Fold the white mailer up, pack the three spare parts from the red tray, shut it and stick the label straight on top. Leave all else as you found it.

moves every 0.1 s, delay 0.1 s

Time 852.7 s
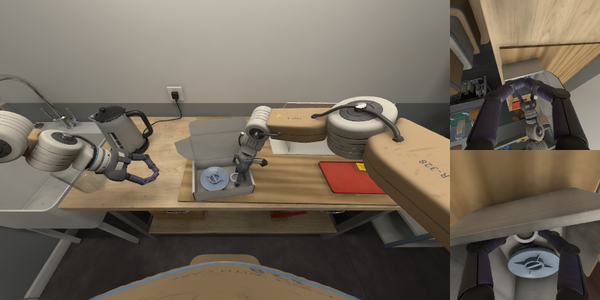C548 R513642336483598502488499401044t500470646i500530646e563548303 L442608319551581530484474595000t500506642i500495644e367556262 E500548

Lt500496498i500509496
Ri500499500 Lt500503501i500499501
Lt500504501i500497501
Rt500499500i500501500
Rt500497500i500503500 Lt500499499i500501499
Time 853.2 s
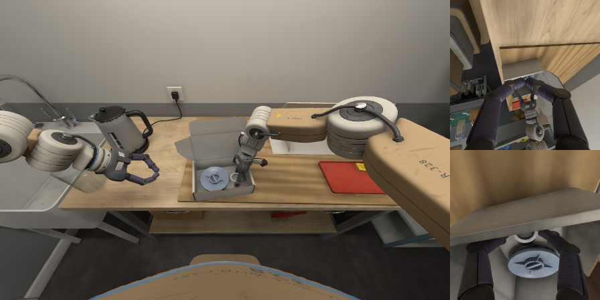C548 R513642336483598502488499401044t500470646i500530646e563548303 L442608319551581530484474595000t500509644i500493645e367556262 E500548

Rt500495500i500505500 Lt500489495i500515492
Rt500486500i500514500 Lt500481490i500527483
Rt500483500i500517500
Ri500514500 Lt500490495i500516491
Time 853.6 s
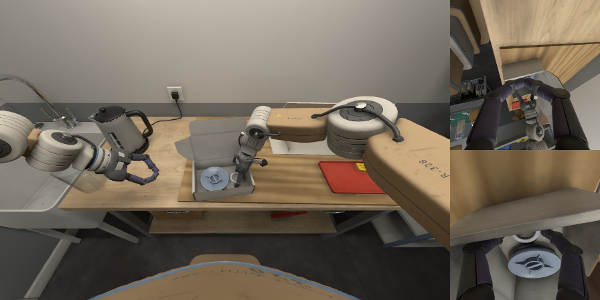C548 R513642336483598502488499401069t500456646i500542647e563548303 L442608319551581530484474595000t500505642i500495643e367556262 E500548

Rt500493500i500509500 Lt500497499i500506498
Ri500503500 Lt500504502i500497502
Lt500504501
hold
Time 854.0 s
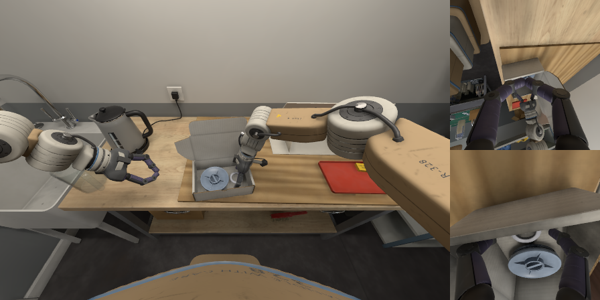C548 R513642336483598502488499401084t500450646i500550647e563548303 L442608319551581530484474595000t500508644i500493645e367556262 E500548

R501497498 Lt500494497i500509496
R501485498 Lt500484492i500521487
R501468499 Lt500480489i500527481
R501455499 Lt500486493i500520488
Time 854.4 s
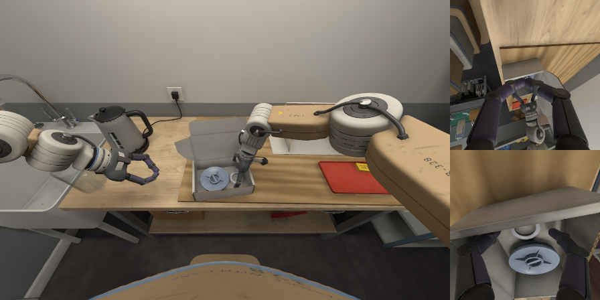C548 R513636336483598502488500401084t500449646i500550647e565544303 L442608319551581530484474595000t500506642i500495643e367556262 E500548

R502449498 Lt500493497i500511495
R516461499501504499500 Lt500501500i500501500
R534480501501510499500 Lt500503501i500496501
R548493502501514499500 Lt500503501i500497501
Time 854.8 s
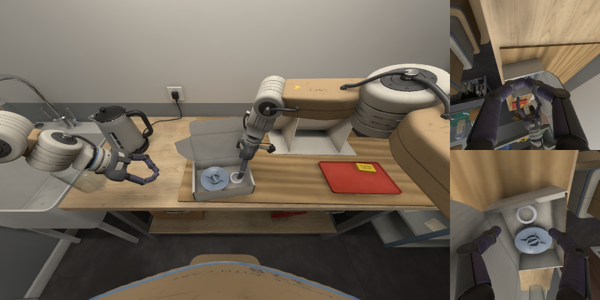C548 R520620336484599505481501402084t500449646i500550647e574534303 L442608319551581530484474595000t500508643i500494645e368556263 E500548

R553499502502516499500e542497495
R555502502503517499500 Lt500494498i500509496
R553502502503517499500 Lt500484493i500522488
R554502503503517499500 Lt500480489i500528482
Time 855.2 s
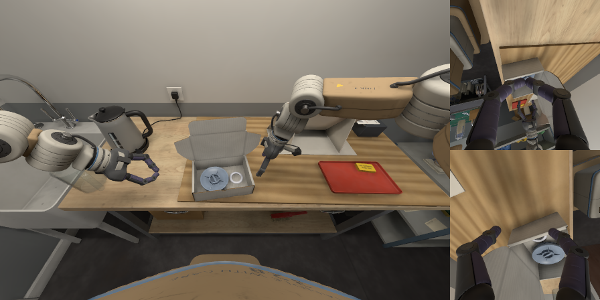C548 R540621338486598511460505408084t500449646i500550647e588533301 L442608319551581530484474595000t500507643i500494644e367555262 E500548

R554502503503517499500 Lt500486493i500520488
R555503503503517500500 Lt500494496i500511494
R554503502503516500500 Lt500501500i500502500
R554502502503516501500 Lt500504501i500497502
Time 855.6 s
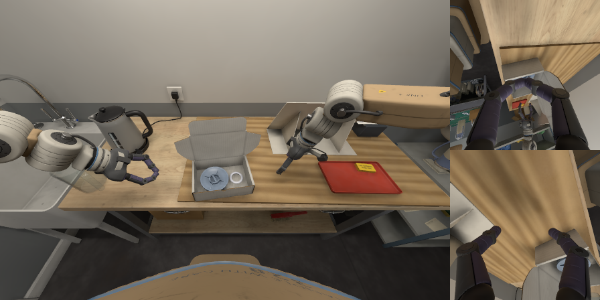C548 R563622340491598519438509422084t500449646i500550647e606535295 L442608319551581530484474595000t500506643i500495644e367555262 E500548

R554501503504516501500e529500479
R554502503504517501500
R554502503505517501500 Lt500493497i500509495
R554502503505517501500 Lt500484492i500522487
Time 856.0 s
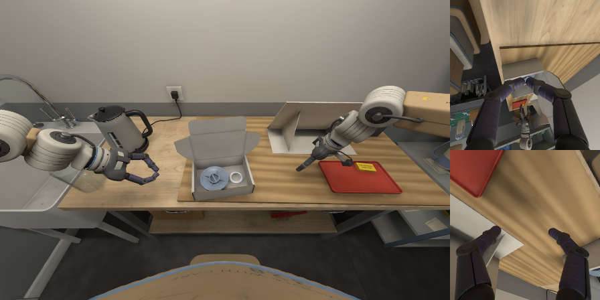C548 R586623342494596526421511440084t500449646i500550647e619535285 L442608319551581530484474595000t500509644i500493646e366555263 E500548

R554502503505517502500 Lt500480489i500528482
R555502503505517503500 Lt500486493i500520488
R553501503505516503500 Lt500493497i500511494
R554502503505516502500 Lt500501500i500502499
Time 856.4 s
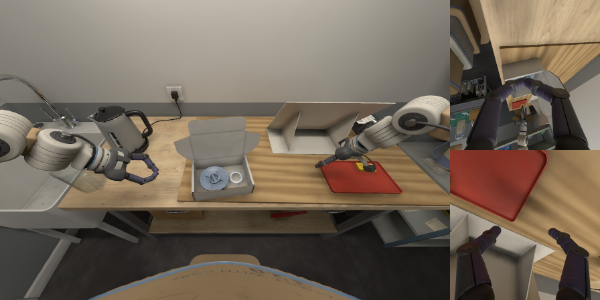C548 R612624344498594534407511465084t500449646i500550647e631539272 L442607319551581530484474595000t500506643i500495644e366555263 E500548

R553502503505516502500 Lt500504501i500497501
R554502503506516503500e508504488 Li500497501
R552502503506516504500e505504491 Li500498501
R552501503506515504500e503505495 Lt500493497i500509496
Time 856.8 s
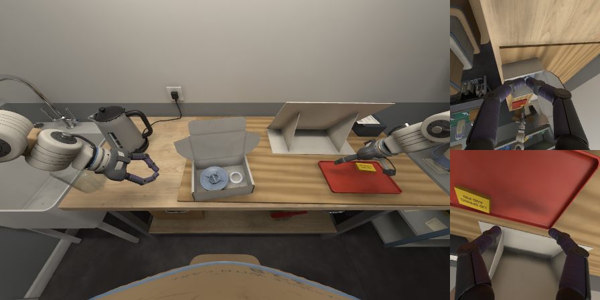C548 R632626346502592540401509485084t500449646i500550647e634541267 L442608319551581530484474595000t500509644i500492645e366556263 E500548

R553502503507515504500e501506496 Lt500484493i500522488
R550501503507515504500e499508500 Lt500480489i500528482
R545501502506514504500 Lt500486493i500520488
R531500501504509502500 Lt500494497i500512494
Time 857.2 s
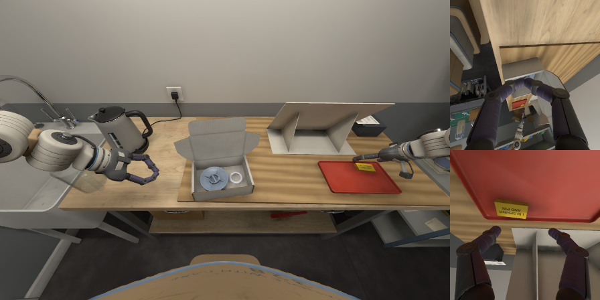C548 R655628348506588547400502508084t500449646i500550647e635544265 L442608319551581530484474595000t500505643i500495644e366556263 E500548

R516499501502505501500 Lt500501500i500502500
R505498500 Lt500504501i500497501
R500498499 Li500497501
hold
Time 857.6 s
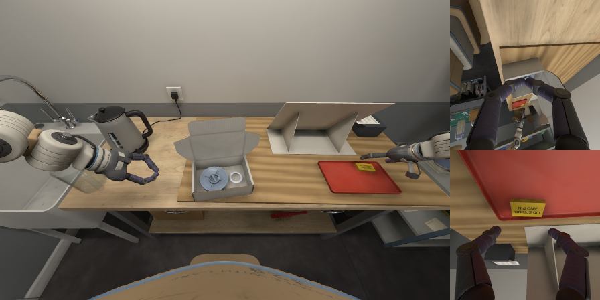C548 R662628349507587549401500515084t500449646i500550647e633546267 L442608319551581530484474595000t500509644i500492645e366556263 E500548

Lt500493498i500509496
Lt500484493i500522488
Lt500480489i500528482
R498498499 Lt500486493i500521488
R496497499 Lt500494496i500512494
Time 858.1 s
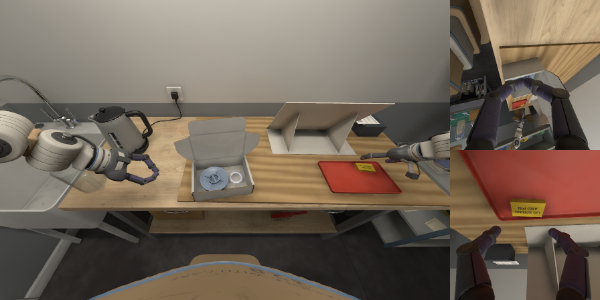C548 R662628349507587549401500515084t500449646i500550647e633546267 L442608319550581530484474595000t500505643i500495644e366556263 E500548

Lt500501500i500502500
R498498499 Lt500504501i500497501
Li500497501
hold
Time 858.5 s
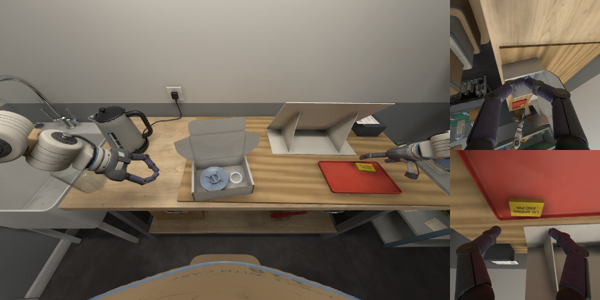C548 R661628349507587549401500515084t500449646i500550647e634546267 L442608319551581530484474595000t500509644i500493645e366556263 E500548

Lt500492497i500510495
Lt500483492i500523487
Lt500480489i500528482
Lt500488493i500519489
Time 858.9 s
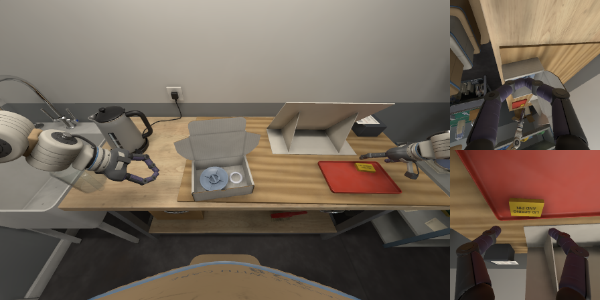C548 R661628349507587549401500515084t500449646i500550647e634546267 L442608319551581530484474595000t500506643i500495644e366556263 E500548

Lt500495497i500510495
Lt500502500i500500501
Lt500503501i500497502
hold
Lt500499500i500501499
Lt500489495i500515492
Lt500481490i500526483
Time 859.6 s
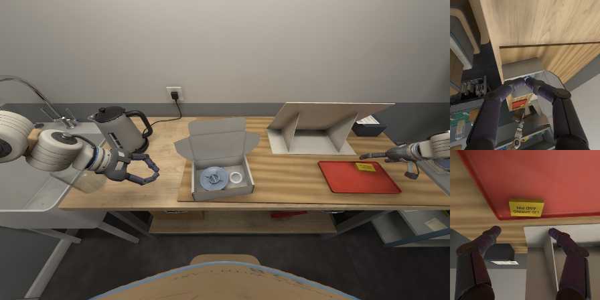C548 R661628349507587549401500515084t500449646i500550647e634546267 L442608319551581530484474595000t500508644i500493645e366556263 E500548

Li500525484
Lt500490495i500516491
Lt500497498i500507497
Lt500504501i500497502
hold
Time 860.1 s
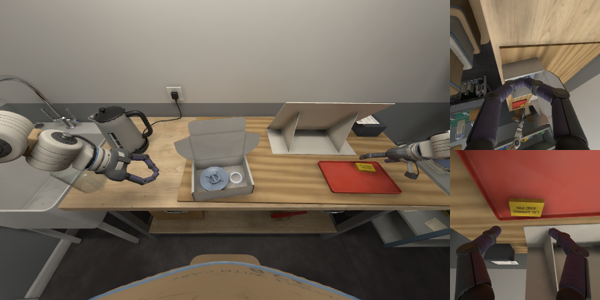C548 R661628349507587549401500515084t500449646i500550647e634546267 L442608319551581530484474595000t500507643i500494644e366556263 E500548

hold
Lt500494497i500509495
Lt500484492i500521487
Lt500480489i500527481
Lt500486493i500520488
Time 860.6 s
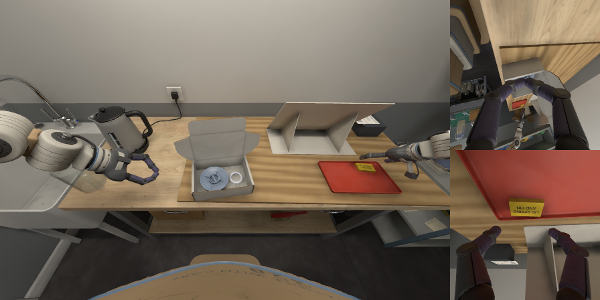C548 R661628349507587549401500515084t500449646i500550647e634546267 L442608319551581530484474595000t500506642i500495644e366556263 E500548

Lt500494497i500511495
Lt500501500i500501500
Lt500504501i500497501
Li500497501
hold
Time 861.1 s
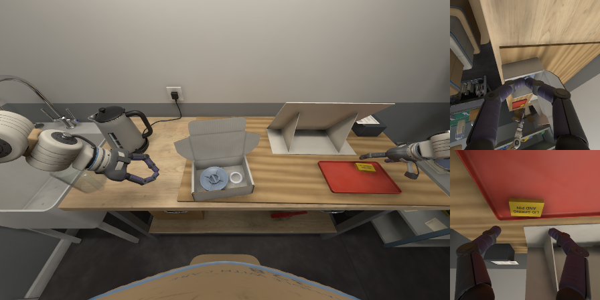C548 R661628349507587549401500515084t500449646i500550647e634546267 L442608319551581530484474595000t500509643i500493645e366556263 E500548

Lt500491496i500512494
Lt500482491i500525485
Lt500480490i500527483
R499505498 Lt500488494i500517490
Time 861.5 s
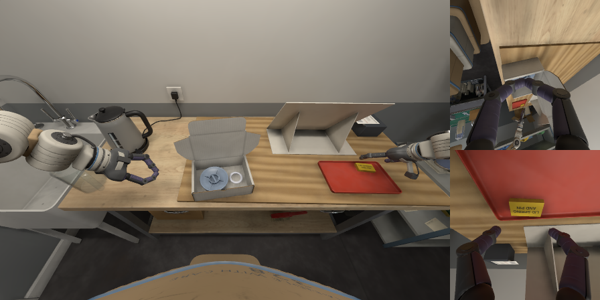C548 R661628349507587549401500515084t500449646i500550647e634546267 L442608319551581530484474595000t500505642i500495643e366556263 E500548

R498516498501500500500 Lt500496498i500508496
R497523498 Lt500503501i500499501
R497525498501499500500 Lt500504501i500497502
R498520498
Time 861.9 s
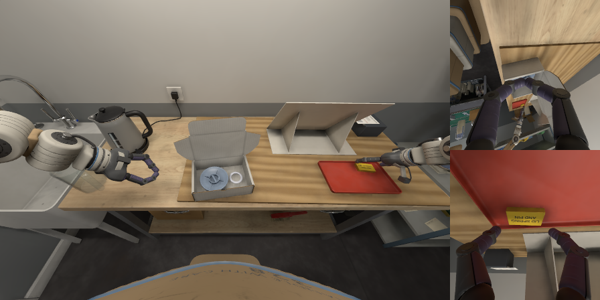C548 R661637348507587550401500514084t500449646i500550647e632551269 L442608319550581530484474595000t500508643i500493645e366556263 E500548

R498513498 Lt500497499i500505498
R499506498 Lt500487494i500519490
Lt500480489i500528481
Lt500485492i500522486
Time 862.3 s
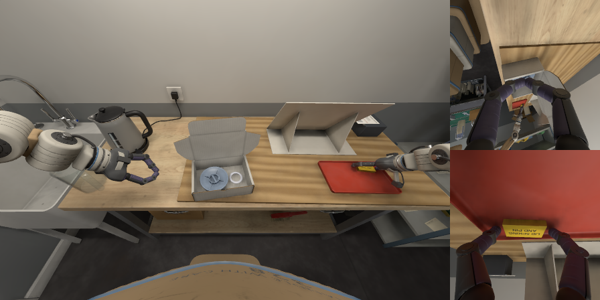C548 R661642348507586550401500514084t500449646i500550647e631554269 L442608319551581530484474595000t500506643i500495644e366556263 E500548

Lt500492496i500513493
Lt500499500i500503499
Lt500503501i500496502
Lt500503501
hold
Lt500495498i500508496
Lt500485493i500521488
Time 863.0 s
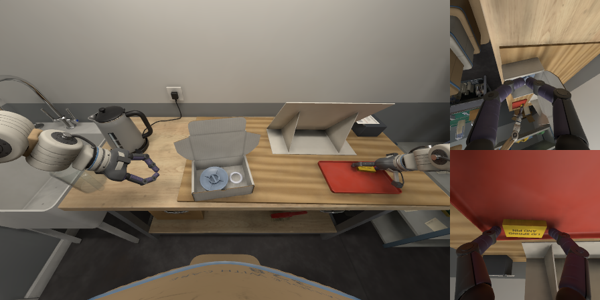C548 R661642348507586550401500514084t500449646i500550647e631554269 L442608319551581530484474595000t500509644i500492645e366556263 E500548

Lt500480489i500528482
Lt500486493i500520488
Lt500494496i500511494
Lt500501500i500502500
Lt500504501i500497502
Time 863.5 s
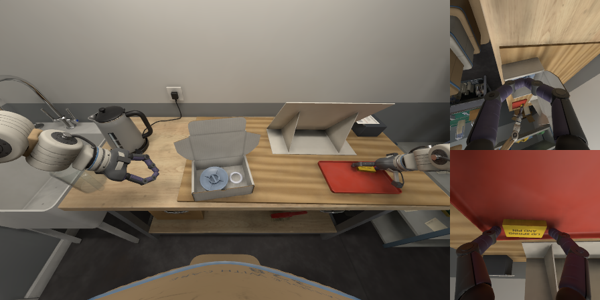C548 R661642348507586550401500514084t500449646i500550647e631554269 L442608319551581530484474595000t500506643i500495644e366556263 E500548

Rt500511500i500491500
Rt500514500i500488500
Rt500511500i500488500 Lt500493497i500509495
Rt500499500i500499500 Lt500484493i500522487
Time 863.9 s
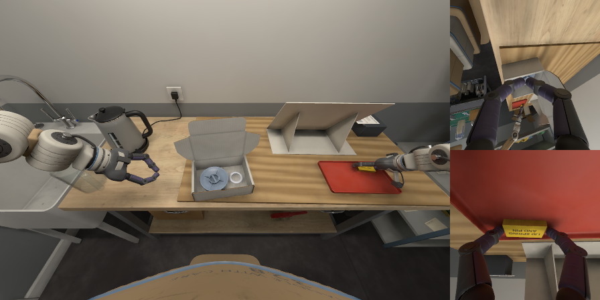C548 R661642348507586550401500514067t500459646i500543647e631554269 L442608319551581530484474595000t500509644i500492646e366556263 E500548

Rt500501500i500495500 Lt500480489i500528481
Rt500506499i500490499 Lt500486493i500520488
Lt500494497i500512494
Rt500508499i500489499 Lt500501500i500502499
Rt500508499 Lt500504501i500497501
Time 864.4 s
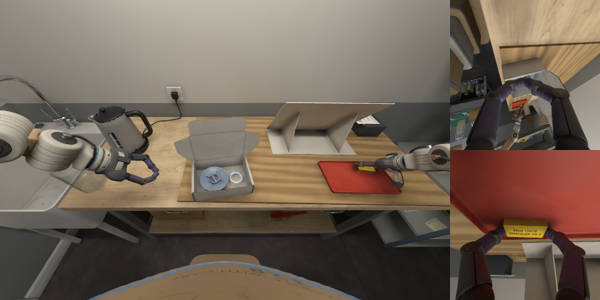C548 R661642348507586550401500514066t500459646i500541647e631554269 L442608319551581530484474595000t500506643i500495644e366556263 E500548

Li500497501
hold
Lt500493497i500510495
Lt500484492i500523487
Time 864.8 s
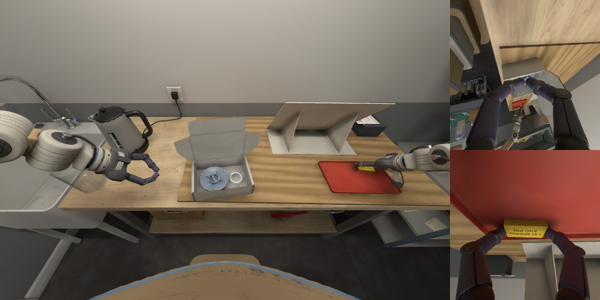C548 R661642348507586550401500514065t500460646i500541647e631554269 L442608319551581530484474595000t500508643i500494644e366556263 E500548

Lt500480489i500528482
Lt500487493i500519489
Lt500494497i500510495
Lt500501500i500501500
Lt500503501i500497502
Lt500503501
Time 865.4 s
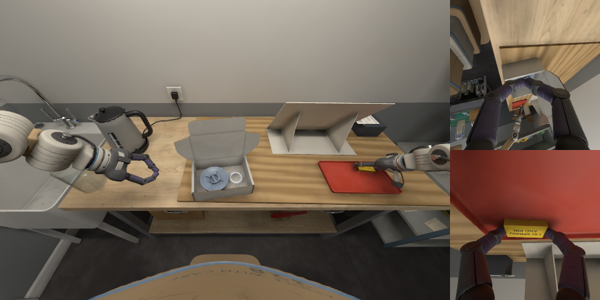C548 R661642348507586550401500514065t500460646i500541647e631554269 L442608319551581530484474595000t500507643i500495644e366556263 E500548

hold
Lt500493497i500510495
Lt500483492i500523487
Lt500480489i500527482
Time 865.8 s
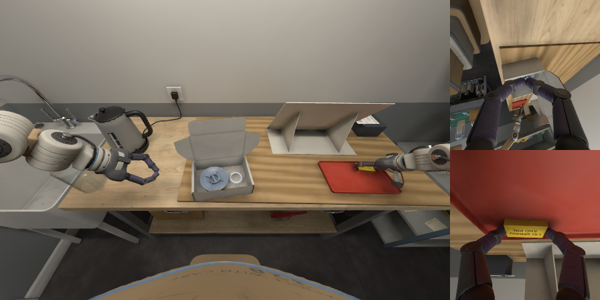C548 R661642348507586550401500514065t500460646i500541647e631554269 L442608319551581530484474595000t500507643i500495644e366556263 E500548

Lt500487493i500519489
Lt500495497i500510495
Lt500502500i500500501
Lt500503501i500497501
Lt500502501i500497501
hold
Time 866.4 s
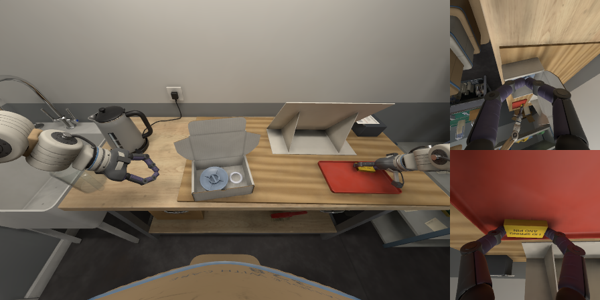C548 R661642348507586550401500514065t500460646i500541647e631554269 L442608319551581530484474595000t500509643i500493645e366556263 E500548

Lt500492496i500512494
Lt500483492i500524486
Lt500481489i500527482
R499490499 Lt500488494i500518490
R499478499 Lt500496498i500509496
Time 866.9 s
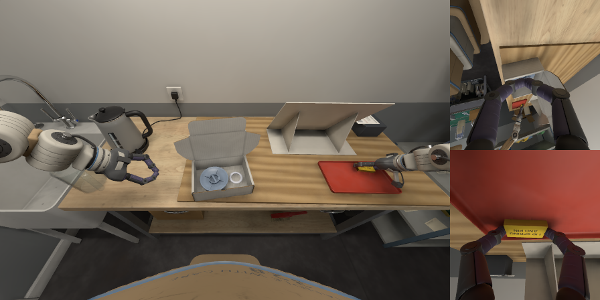C548 R661642348507586550401500514065t500460646i500541647e631554269 L442608319551581530484474595000t500506643i500495644e366556263 E500548

R494470498500498499500 Lt500502501i500499501
R487468497500496499500 Lt500503501i500497501
R473475495500491500500 Li500497501
R458485493500486501500
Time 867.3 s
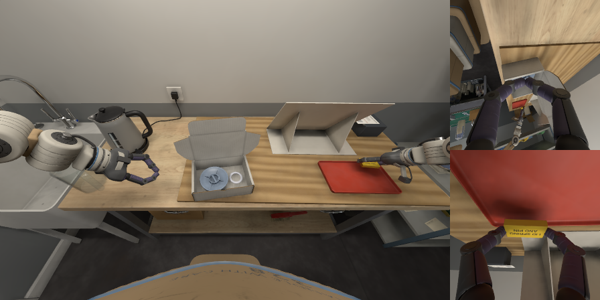C548 R657630348505586550400501510065t500460646i500541647e636546263 L442608319551581530484474595000t500508644i500493645e366556263 E500548

R450492492500483500500 Lt500491496i500513494
R447494491500483500500 Lt500482491i500525485
R448494490500484501500e503494495 Lt500481489i500527482
R447494490500483501500 Lt500489494i500518490
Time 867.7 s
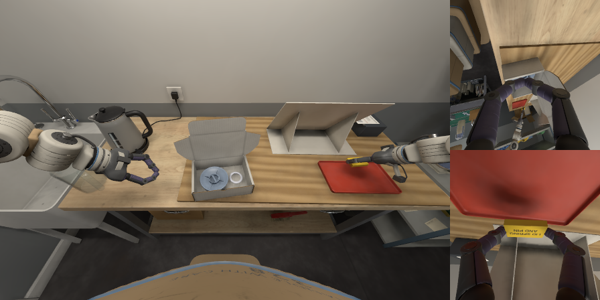C548 R635627345494586550401501486065t500460646i500541647e638543258 L442608319551581530484474595000t500505643i500495644e366556263 E500548

R448494490499483501500 Lt500496498i500509496
R447493489499484500500 Lt500503501i500499501
R449493489500485500500 Lt500504501i500497501
R448494489500484501500
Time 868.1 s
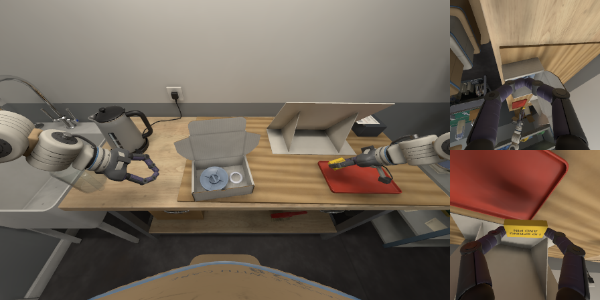C548 R616625341483587547406501466065t500460646i500541647e638543258 L442608319551581530484474595000t500507643i500494644e366556263 E500548

R448494489500484501500 Lt500497498i500505497
R448493489500484501500 Lt500487494i500519490
R449494489500484501500e492496519 Lt500479489i500528482
R449494489500484500500 Lt500484492i500522487
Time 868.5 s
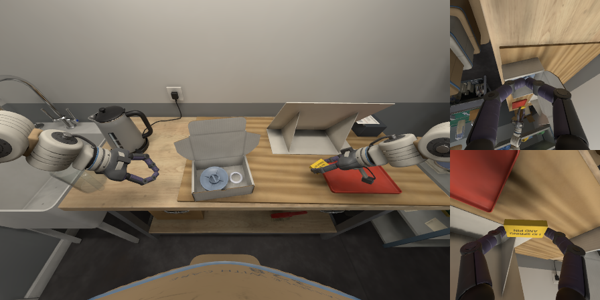C548 R591623336471586541418500442065t500460646i500541647e636542263 L442608319551581530484474595000t500507643i500495643e366556263 E500548

R447493490500484500500 Lt500492496i500513494
R447493490500484500500 Lt500499499i500503499
R448494491499483501500 Lt500504501i500497502
R449495492499483501500
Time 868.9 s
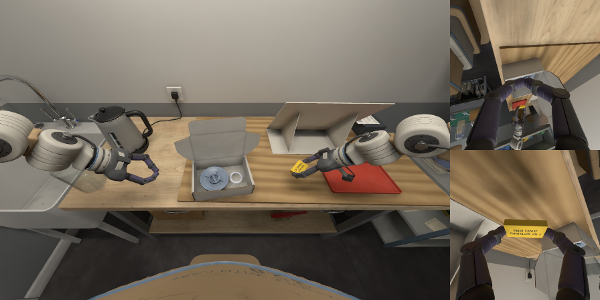C548 R568621332463587533434501425065t500460646i500541647e630541273 L442608319551581530484474595000t500507643i500494644e366556263 E500548

R449495493500482500500e475496531
R449495494500482500500e471496531 Lt500495499i500506497
R449495496500481501500e469497531 Lt500486494i500519489
R451496497500481501500 Lt500480489i500528481
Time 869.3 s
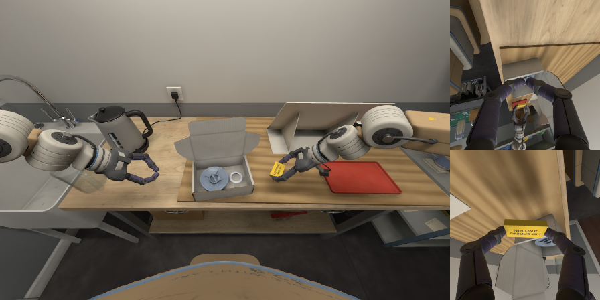C548 R546619329455587522457500410065t500460646i500541647e618540286 L442608319551581530484474595000t500507643i500494644e367556263 E500548

R455497500500481500500 Lt500485491i500522486
R459498503500482500500 Lt500492496i500513493
R463498506501482501500 Lt500499500i500504499
R467499508501481501500 Lt500504502i500497502
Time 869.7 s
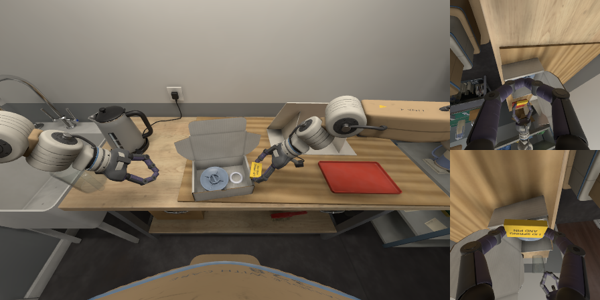C548 R528619330451587510480500402065t500460646i500541647e607539294 L442608319551581530484474595000t500506642i500495644e367556263 E500548

R471501510500482500500 Lt500504501
R476502513500483500500 Lt500502500
R485501511501488500500 Lt500495498i500506497
R492499506501493500500 Lt500486493i500519489
